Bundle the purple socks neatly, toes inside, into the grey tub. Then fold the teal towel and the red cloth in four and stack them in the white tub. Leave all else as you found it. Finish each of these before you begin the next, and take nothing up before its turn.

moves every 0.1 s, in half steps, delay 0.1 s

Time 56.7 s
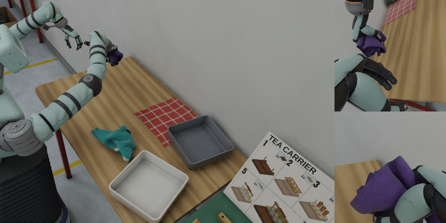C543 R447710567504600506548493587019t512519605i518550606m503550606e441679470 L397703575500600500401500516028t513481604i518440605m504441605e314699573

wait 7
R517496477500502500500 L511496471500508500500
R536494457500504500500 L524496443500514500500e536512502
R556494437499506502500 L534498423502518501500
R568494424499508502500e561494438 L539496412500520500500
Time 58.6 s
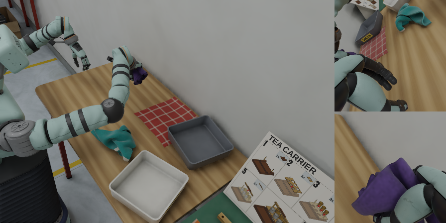C543 R483709529503600504560495580019t512519605i518550606m503550606e467678434 L417703531499600500414499551028t513481604i518440605m504441605e344700570

R571494420496508502500 L510496470
R571494423497508500500
R571494423498510499500
R572492422499510502500 L497498500
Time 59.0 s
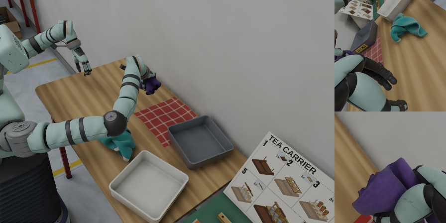C543 R497708514502600503565497576019t512519605i518550606m503550606e471679420 L420702523500600500418500557028t513481604i518440605m504441605e350699568

R570492422499508502500e504500461
R570494422497508500500e502498467
R572494422497510500500
R572494422497510500500
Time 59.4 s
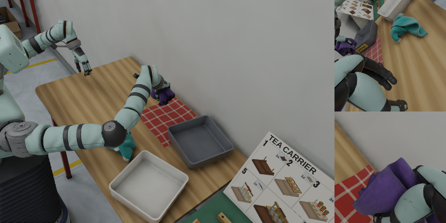C543 R516707494501600501570498571019t512519605i518550606m503550606e472679409 L420703523500600500418500557028t513481604i518440605m504441605e350700568

R570496422498510499500
R570500422500508500500
R570510422500506500500
R567522425498504499500
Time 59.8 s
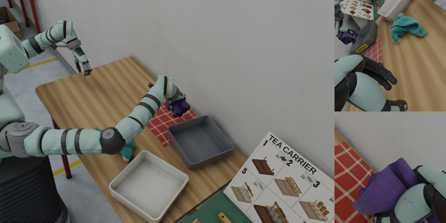C543 R532707477500600501575499566018t512519605i518549606m503550606e472681403 L420703523500600500418500557028t513481604i518440605m504441605e350700568

R565532429
R562538432
R553546442
R536552457
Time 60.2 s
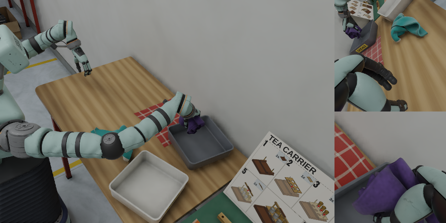C543 R548715461500600500576500565018t512519605i518549606m503550606e473685402 L420703523500600500418500557028t513481604i518440605m504441605e350700568

R519556474
R504556491
R498554499
R496550499500502500500e502520507
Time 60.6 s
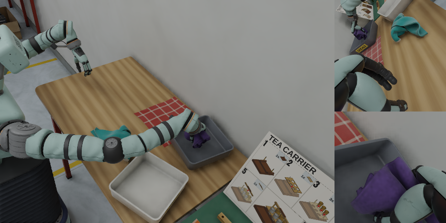C543 R554728454500600500576500565018t512519605i518549606m503550606e473691402 L420703523500600500418500557028t513481604i518440605m504441605e350700568

R496528499
R496504499
hold
hold
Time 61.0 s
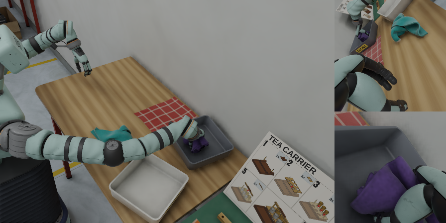C543 R554735454500600500576500565018t512519605i518549606m503550606e473694401 L420703523500600500418500557028t513481604i518440605m504441605e350700568

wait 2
R494496501 L497498500
R493494500 L496498502
hold
L497496500
hold
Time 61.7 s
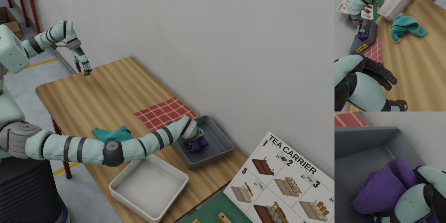C543 R553735454500600500576500565018t512519605i518549606m503550606e473694401 L420703523500600500418500557028t513481604i518440605m504441605e350700568

hold
Le496492502
Le478464509
Le469442512
Le468438509
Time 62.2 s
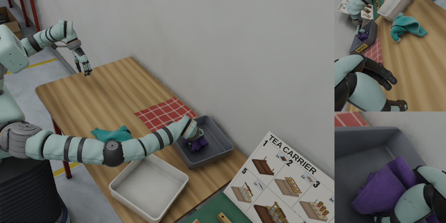C543 R554735454500600500576500565018t512519605i518549606m503550606e473693401 L420703523499600500418500557028t513481604i518440605m504441605e348696569

Le469438505
Le473440500
Le482456497
hold
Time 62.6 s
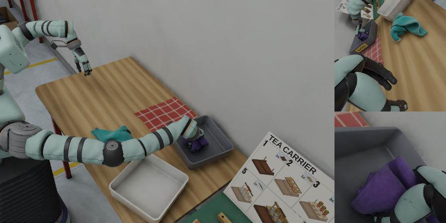C543 R553735454500600500576500565018t512519605i518549606m503550606e473694401 L420703523499600500418500557028t513481604i518440605m504441605e341681570

hold
hold
hold
Lt500503500i500497500m500497500
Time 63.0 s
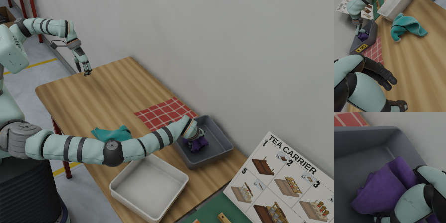C543 R553735454500600500576500565018t512519605i518549606m503550606e473694401 L420703523500600500418500557028t513481604i518440605m504441605e339679570

Rt501497501i500507502m500507501 Lt500504500i500496500m500496500
Rt501485501i500522502m500518502
Rt501478499i499531499m500528500
Rt501480498i499527497
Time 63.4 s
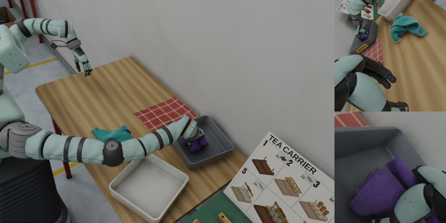C543 R553735454500600500576500565040t512510606i518564608m503562608e473694401 L420703523500600500418500557035t513484604i518437605m504437605e339679570

Rm501517497
Rt500495499i500505499
Rt500499500m500505499
hold
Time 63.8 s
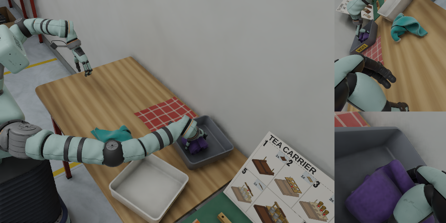C543 R553735454500600500576500565076t513495604i518584605m504583605e473694401 L420703523500600500418500557036t513485604i518436605m504437605e339679570

hold
hold
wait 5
L498500496
L507508473501504498500
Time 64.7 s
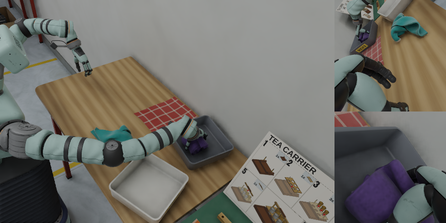C543 R553735454500600500576500565076t513495604i518584605m503584605e473694401 L420703523500600500418500557036t513485604i518436605m504437605e339679570

L518518449501508498500
L526528427500510500500
L531534414500510500500
L532536409500510500500
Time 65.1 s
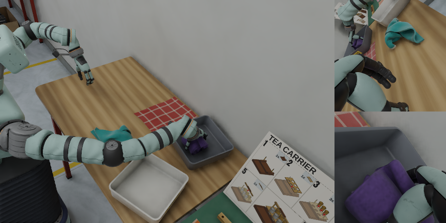C543 R553735454500600500576500565076t513495604i518584605m503584605e473694401 L425708511500600500421499561036t513485604i518436605m504437605e348680568

R496492499 L530534408498512499500
R494468501 L530536408498512499500
R494444501 L532536409500510497500
R492434497 L531536411500512497500
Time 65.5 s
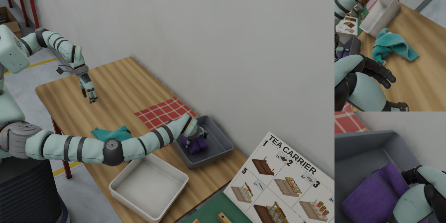C543 R554733454500600500576500565076t513495604i518584605m503584605e473692401 L432716493499600500426499567036t513485604i518436605m504437605e364684560

R490432493500498500500 L529536410498512499500
R485430487500492500500 L531538411498512499500
R479432477500484500500 L530540415500510497500
R469432465500474500500 L522548432500506497500
